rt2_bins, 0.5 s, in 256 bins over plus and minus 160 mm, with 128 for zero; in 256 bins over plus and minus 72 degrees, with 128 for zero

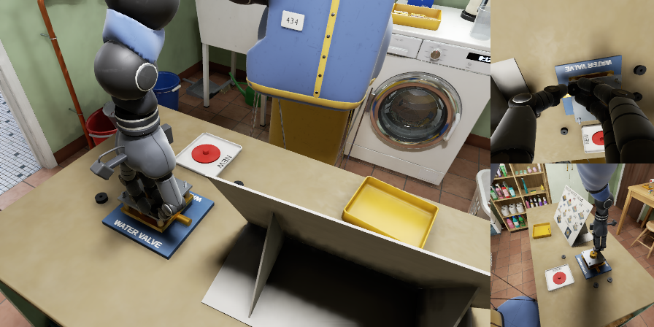R 771 -119 94, -1 0 -100, -35 -94 0, 14, tips 0 -19 176, 15 18 177, -15 16 177. Camera 1090 160 552, -71 -25 -66, -36 93 3

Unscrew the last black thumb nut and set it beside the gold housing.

0 126 127 128 128 128 225 255 128 129 128 128 128 128 128 128 128
